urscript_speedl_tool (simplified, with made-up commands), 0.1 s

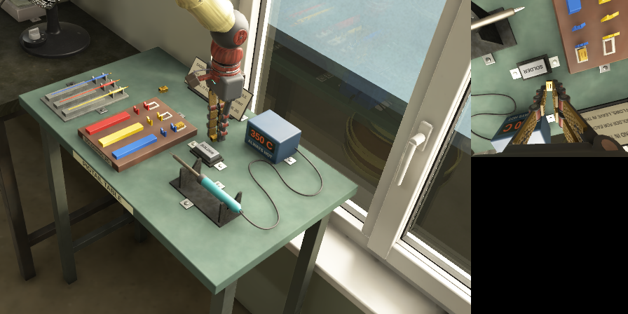R 46 845 1075, 0 100 0, -49 0 87, 12. Base. Camera 882, 7 65 76, 99 -10 0

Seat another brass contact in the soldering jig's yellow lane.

speedl(in_tool([0.064, 0.110, -0.100, -0.01, -0.01, -0.20]), a=5)
rq_move(255)
set_base([0.000, 0.000, 0.00])
